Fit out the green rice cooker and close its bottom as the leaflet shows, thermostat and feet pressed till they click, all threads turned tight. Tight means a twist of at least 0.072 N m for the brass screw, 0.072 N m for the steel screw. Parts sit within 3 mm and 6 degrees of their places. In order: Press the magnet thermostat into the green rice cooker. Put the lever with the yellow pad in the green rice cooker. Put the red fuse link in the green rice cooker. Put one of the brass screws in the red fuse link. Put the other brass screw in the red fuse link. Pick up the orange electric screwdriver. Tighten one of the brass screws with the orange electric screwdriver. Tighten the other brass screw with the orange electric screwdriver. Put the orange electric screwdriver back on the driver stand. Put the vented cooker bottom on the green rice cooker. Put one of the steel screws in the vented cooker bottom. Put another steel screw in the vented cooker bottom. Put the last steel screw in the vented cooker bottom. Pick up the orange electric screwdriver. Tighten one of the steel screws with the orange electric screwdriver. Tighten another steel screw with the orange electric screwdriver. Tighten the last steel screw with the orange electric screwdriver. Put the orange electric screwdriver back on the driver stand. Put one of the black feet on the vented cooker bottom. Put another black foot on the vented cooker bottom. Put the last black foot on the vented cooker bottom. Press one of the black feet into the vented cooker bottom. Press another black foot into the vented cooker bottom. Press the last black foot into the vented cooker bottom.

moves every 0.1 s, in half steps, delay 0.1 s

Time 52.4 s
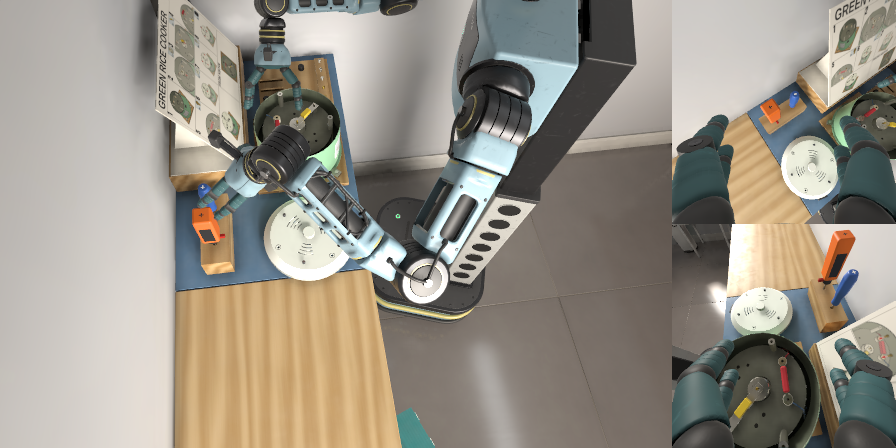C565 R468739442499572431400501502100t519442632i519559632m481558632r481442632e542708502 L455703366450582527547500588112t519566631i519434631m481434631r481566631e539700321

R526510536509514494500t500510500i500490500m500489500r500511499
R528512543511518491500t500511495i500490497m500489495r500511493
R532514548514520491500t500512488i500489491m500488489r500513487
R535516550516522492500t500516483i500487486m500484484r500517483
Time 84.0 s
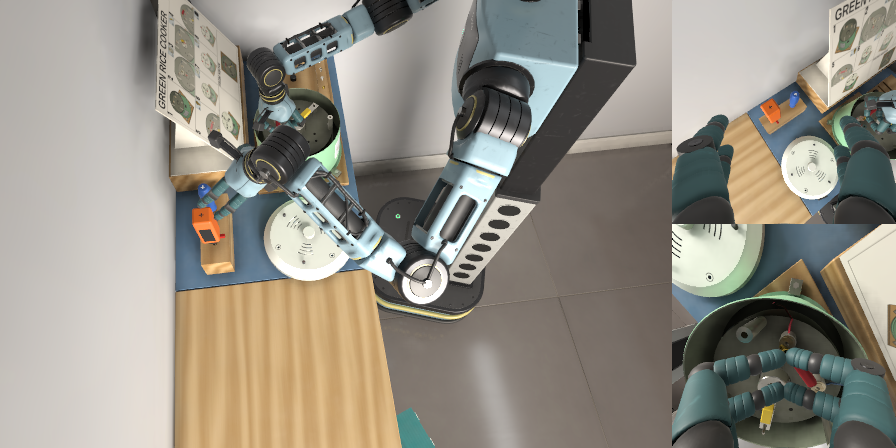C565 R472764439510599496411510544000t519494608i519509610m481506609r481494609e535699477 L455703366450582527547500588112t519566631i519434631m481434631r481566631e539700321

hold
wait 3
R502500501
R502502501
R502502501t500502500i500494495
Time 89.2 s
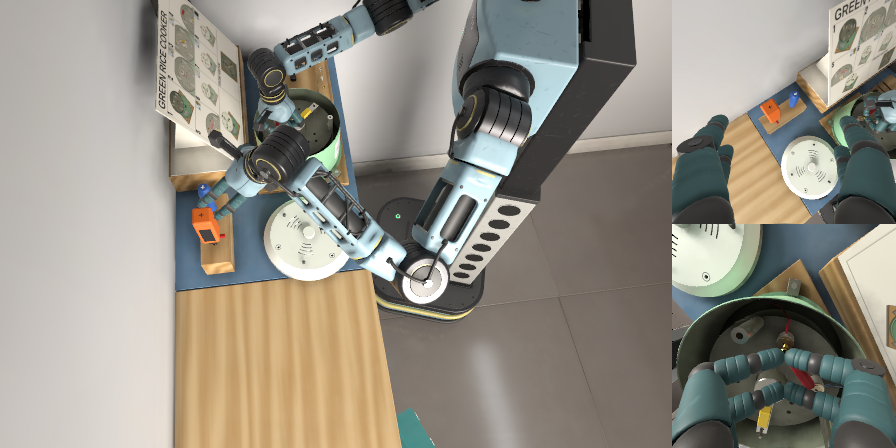C565 R471765439508600496410509543000t519493610i519508609m481506609r481494609e535699477 L455703366449582527547500588112t519566631i519434631m481434631r481566631e539700321

hold
R503498502t500504497i500496497
hold
hold
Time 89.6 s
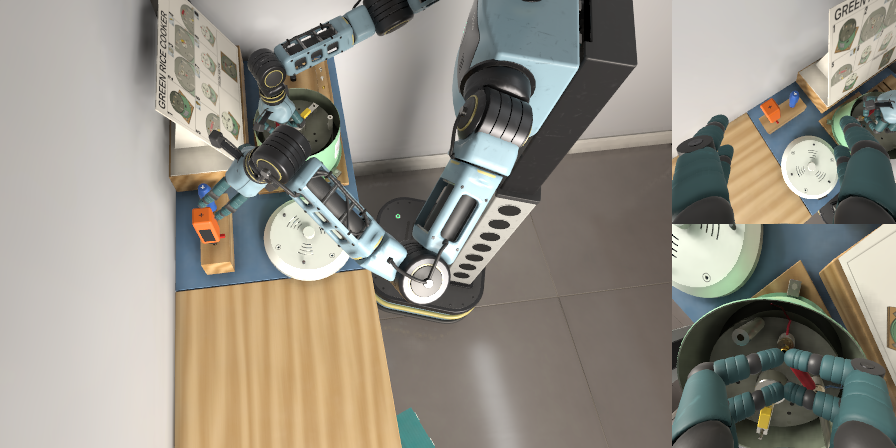C565 R471765439508600496410509543000t519493610i519508608m481506609r481494609e535699476 L455703366449582527547500588112t519566631i519434631m481434631r481566631e539700321

hold
hold
hold
R503494502
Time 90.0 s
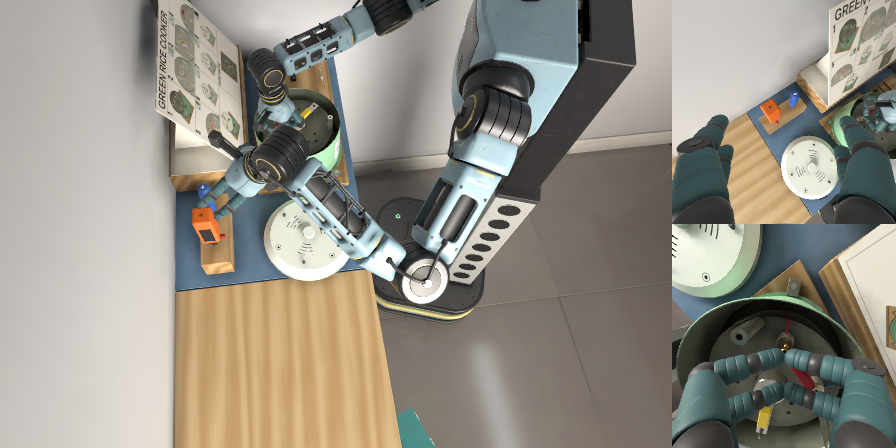C565 R471765439508600496410509543000t519493610i519508608m481506609r481494609e535699476 L455703366450582527547500588112t519566631i519434631m481434631r481566631e539700321

R503492502
R503490502
R503488502
R506488505502500504500
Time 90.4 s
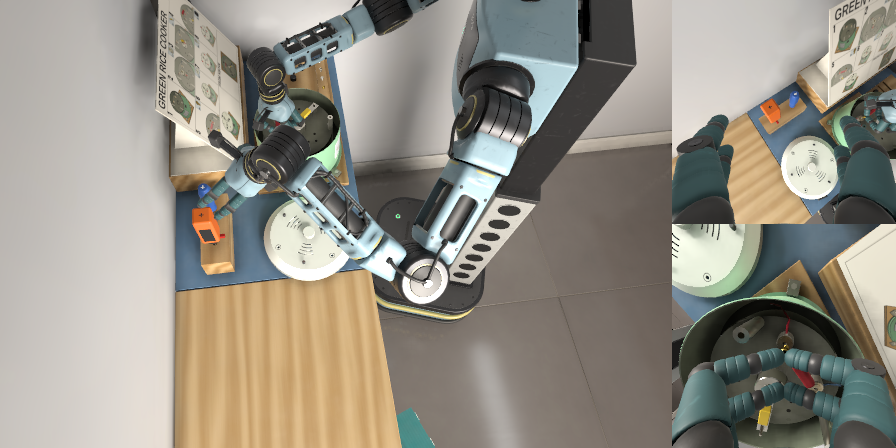C565 R471764439508600496410509543000t519493610i519508608m481506609r481494609e535699477 L455703366450582527547500588112t519566631i519434631m481434631r481566631e539700321

R509486509506500509500
R513488512506500512500
R513490512508500513500
R513494509
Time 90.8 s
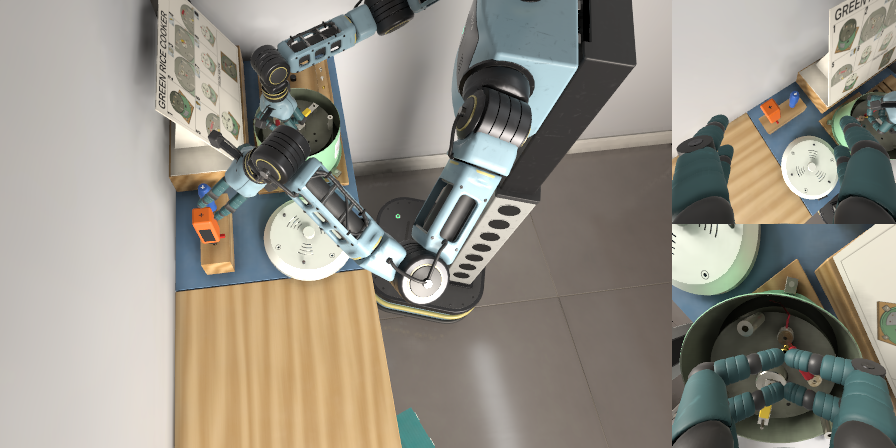C565 R472762440503600499410504543000t519493610i519508608m481506609r481494609e536702479 L455703366450582527547500588112t519566631i519434631m481434631r481566631e539700321

R508496506
Ri500496499
hold
hold
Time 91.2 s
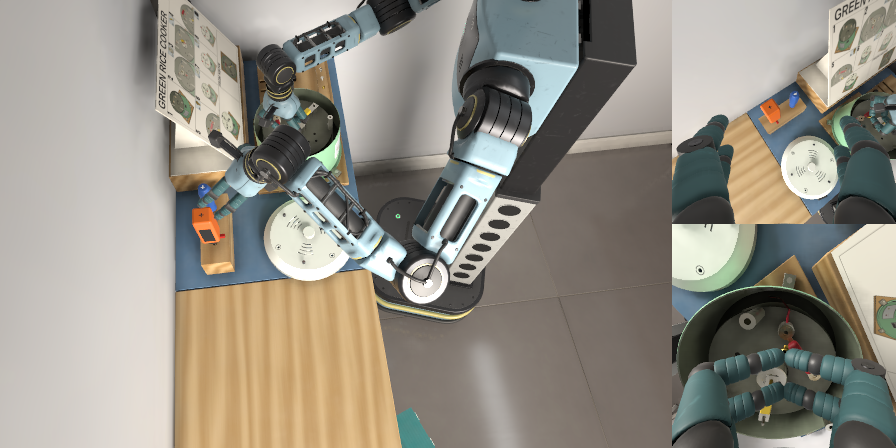C565 R473762441501600501410500543000t519493610i519509609m481506609r481494609e537704482 L455703366450582527547500588112t519566631i519434631m481434631r481566631e539700321

hold
hold
Ri500495496
hold
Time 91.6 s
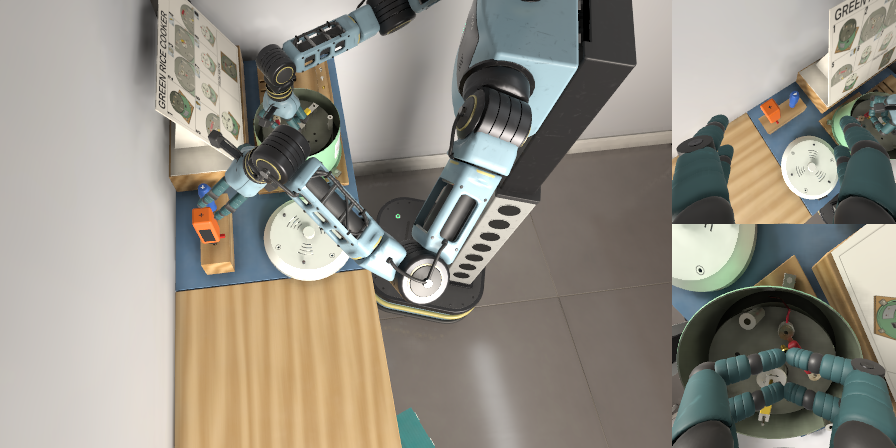C565 R473762441501600501410500543000t519494609i519509610m481506609r481494609e537704482 L455703366450582527547500588112t519566631i519434631m481434631r481566631e539700321

hold
R501500498501500506500
R499504494503500510500
R497508490505500514500
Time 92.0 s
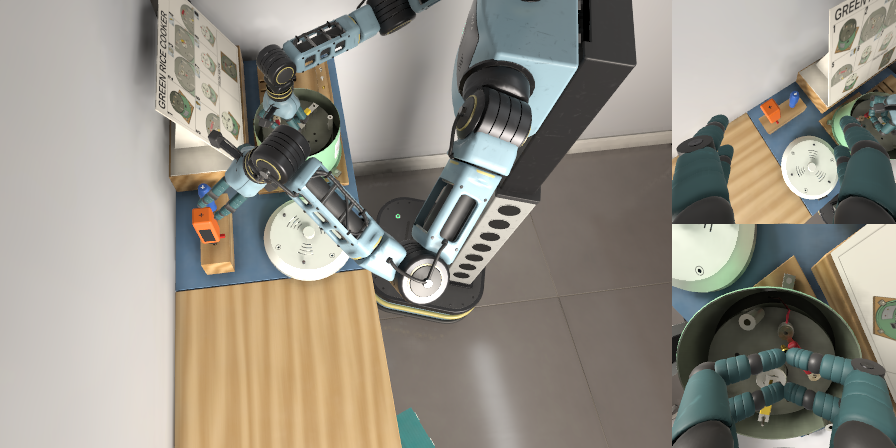C565 R473762441499600501410499543000t519494609i519509610m481506609r481494609e537704482 L455703366450582527547500588112t519566631i519434631m481434631r481566631e539700321

R495510489505500514500
R496510492505502511500
R498510496
R500508500502500504500t500502499i500494495
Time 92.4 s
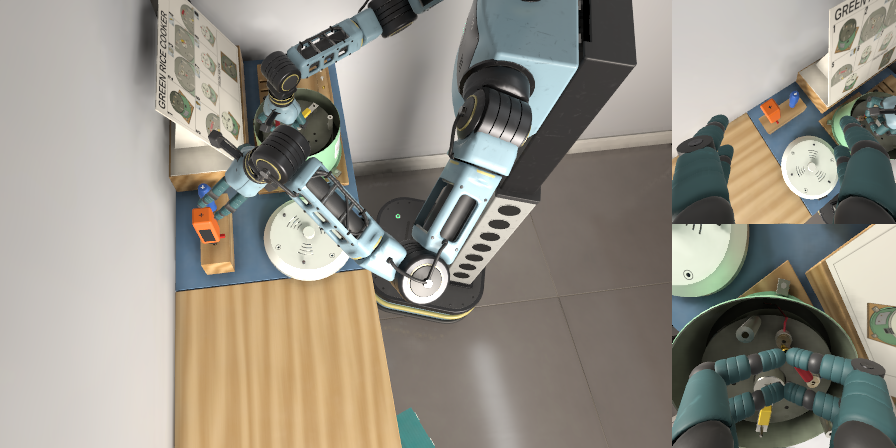C565 R472763439493600504410492543000t519494609i519509610m481506609r481494609e538705481 L455703366450582527547500588112t519566631i519434631m481434631r481566631e539700321

R502504501500500503500
hold
hold
hold
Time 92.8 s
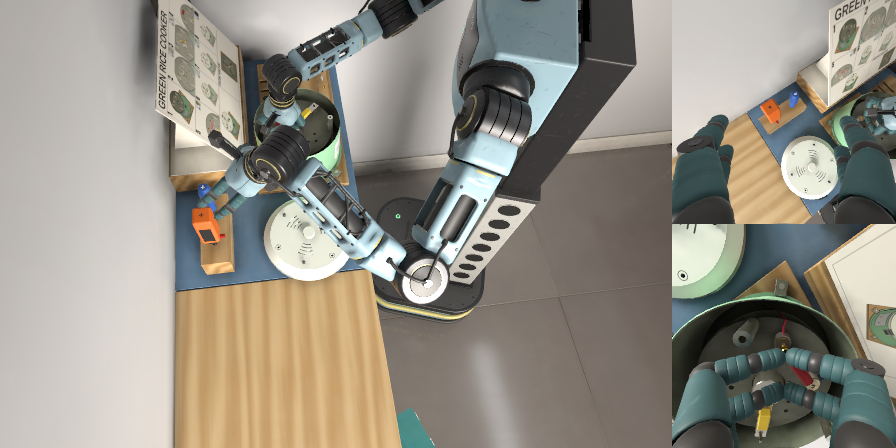C565 R471764439492600504410491544000t519494609i519509610m481506609r481494609e539706481 L455703366450582527547500588112t519566631i519434631m481434631r481566631e539700321

R503500500
R503502500
hold
R503502502
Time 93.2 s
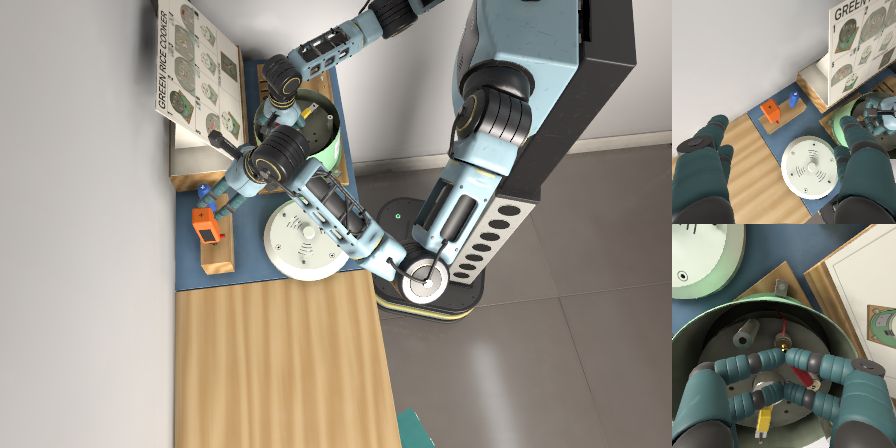C565 R471765439492600504410491544000t519494609i519509610m481506609r481494609e539706481 L455703366450582527547500588112t519566631i519434631m481434631r481566631e539700321

R503504502
hold
R503504502
hold
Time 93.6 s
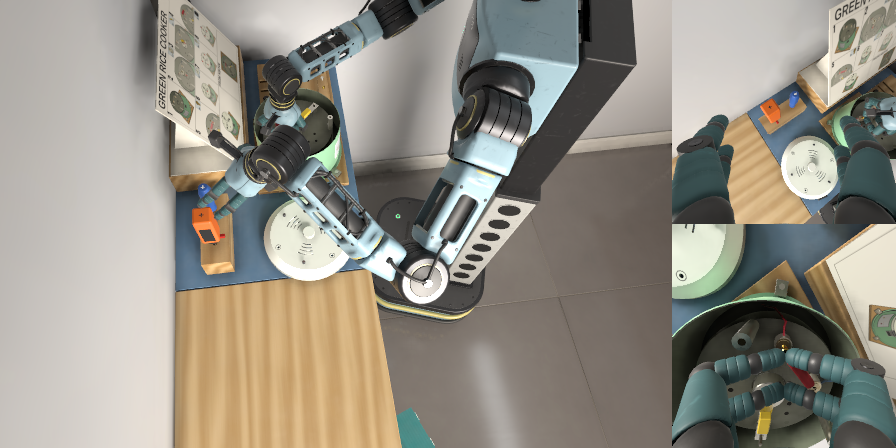C565 R471765439492600504410491544000t519494609i519509610m481506609r481494609e539706481 L455703366450582527547500588112t519566631i519434631m481434631r481566631e539700321

R503504502
hold
hold
R502500501
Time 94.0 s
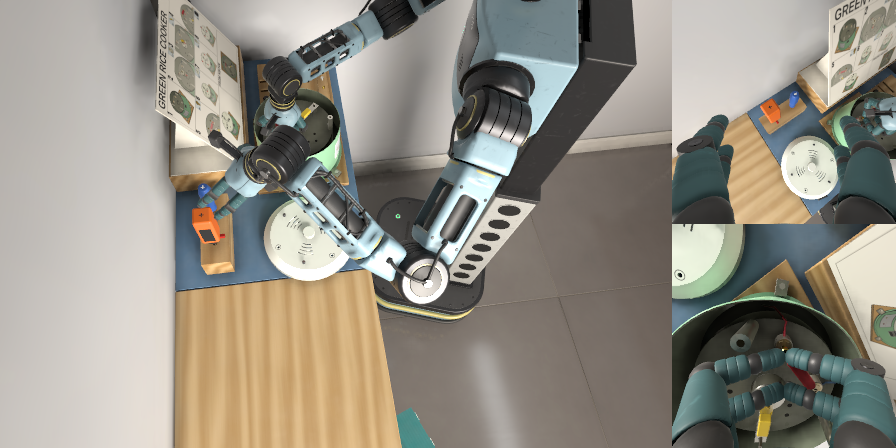C565 R471766439492600504410491544000t519494609i519509610m481506609r481494609e539706481 L455703366450582527547500588112t519566631i519434631m481434631r481566631e539700321

R502500501
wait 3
Rt500501500i500497498m500498499r500502499
Rt500500501i500500499m500500501r500500501
Rt500498500i500502500m500502500r500498500
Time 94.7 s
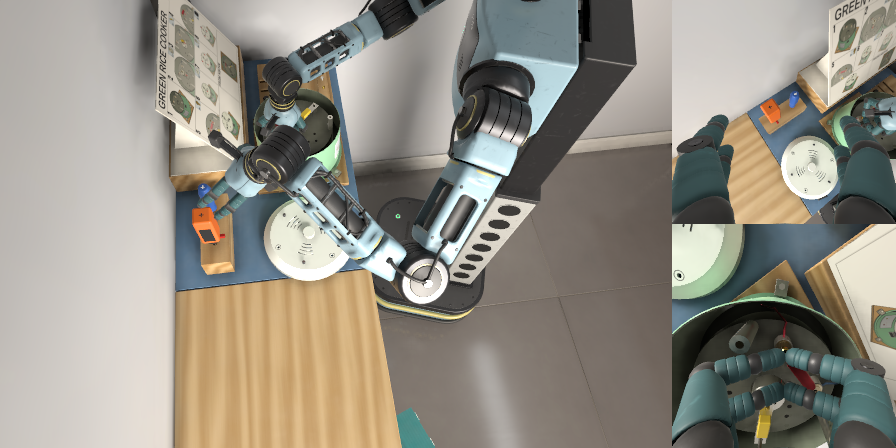C565 R471766439492600504410491544000t519494609i519509610m481506609r481494609e539706480 L455703366450582527547500588112t519566631i519434631m481434631r481566631e539700321

Rt500495499i500505500m500504499r500496499
Rt500492499i500507500m500508499r500493499
Ri500504500
hold
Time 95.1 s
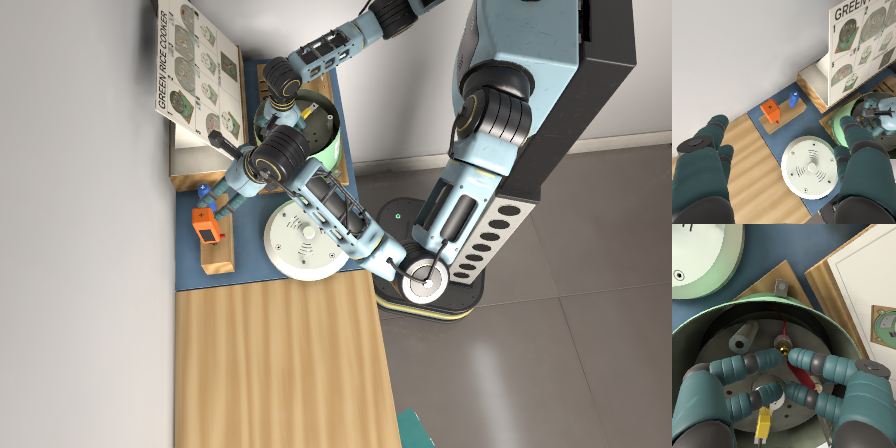C565 R471766439492600504410491544007t519489609i519513610m481510609r481490609e539706480 L455703366450582527547500588112t519566631i519434631m481434631r481566631e539700321

hold
hold
hold
R503482502 L495508504496502495500t500495500i500505500m500505500r500495500
R505466506 L485522504493504490500t500489500i500511500m500511500r500489500
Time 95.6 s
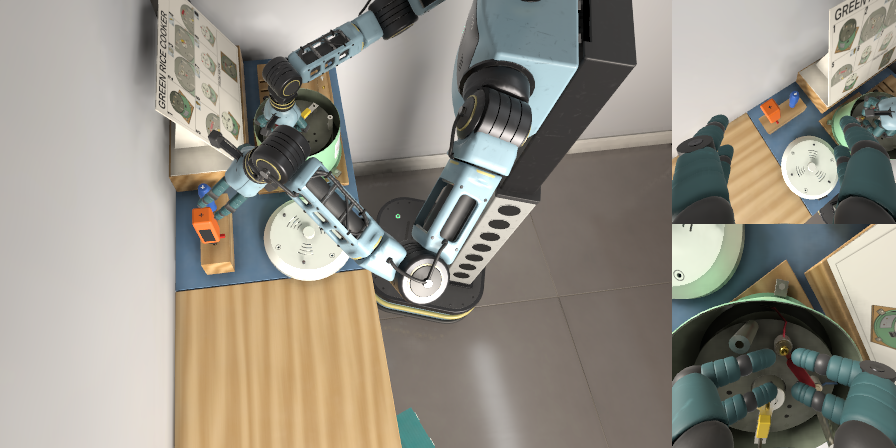C565 R471766439492600504410491544013t519485609i519514610m481515609r481486609e539706480 L455703366450582527547500588112t519566631i519434631m481434631r481566631e539700321

R514450528498506499500 L469542505487506481500t500488500i500512500m500512500r500488500
R526446553498512499500r500499500 L455560507483508473500t500489500i500511500m500511500r500489500
R541454584497520498500 L444574509477510466500t500489500i500511500m500511500r500489500
R550468608498524496500 L437582511475512462500t500489500i500511500m500511500r500489500
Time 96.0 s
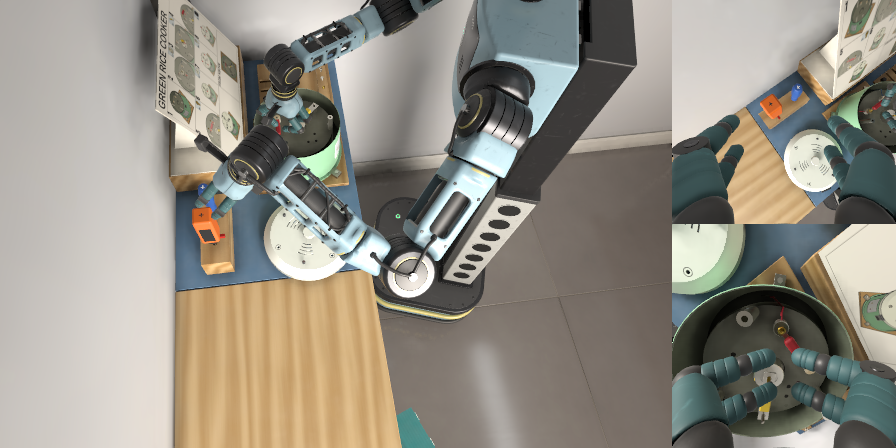C565 R473759443492600504412491547013t519485609i519514610m481515609r481485609e539707485 L450711367460589523550500587089t519552631i519447631m481447631r481553631e534699324

R558480621498528496500e547534598 L436584510474514461500t500489500i500511500m500511500r500489500
R561484628498528496500t500499500i500501499m500501500 L436586510472514460500t500496500i500506500m500506500r500494500
R562486629498530496500 L439584510473514463500t500481498i500530496m500530496r500470496
R562490629499530494500 L440580511473514466500t500498500i500502500m500502500r500498500
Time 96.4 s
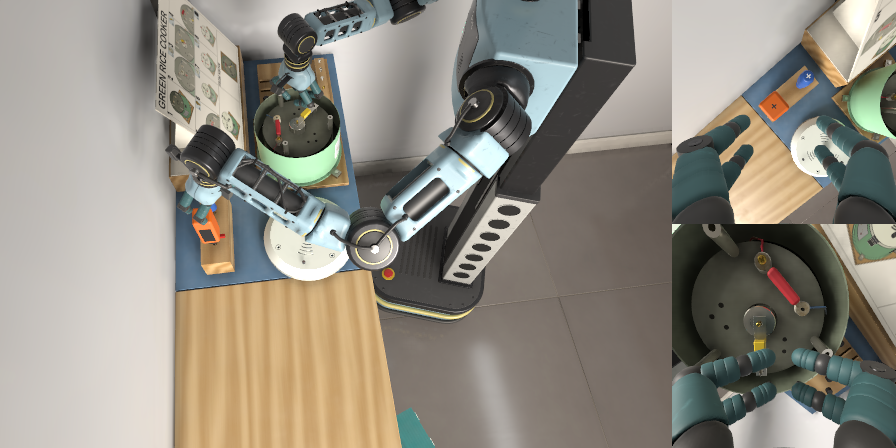C565 R481756461493600502420493559014t519485609i519515609m481515609r481485609e547713500 L440725368482598513556500583067t519541631i519458631m481458631r481542631e520696335

R561500628499530494500 L451566509477512471500t500481497i500528494m500528494r500472494
R560514625497530493500r500499500 L465548507481508479500t500507500i500490500m500490500r500510500
R556540617496530495500 L481528506
R554564606498528496500 L493512503494502495500t500511501
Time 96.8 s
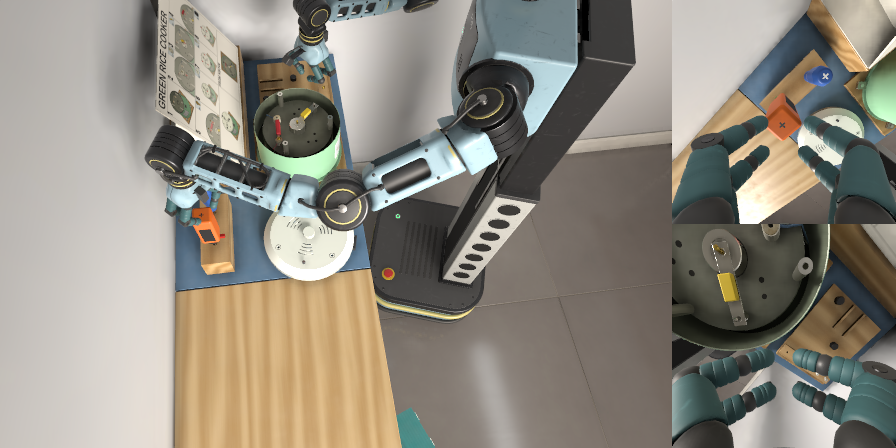C565 R490756481496600502430496571015t519484609i519515609m481516609r481485609e557717513 L432735368499600502561499580042t519531630i519473630m481473630r481527630e508690350

R546590590500526497500
R540606578500524497500
R534616569500524497500
R531618562500522497500
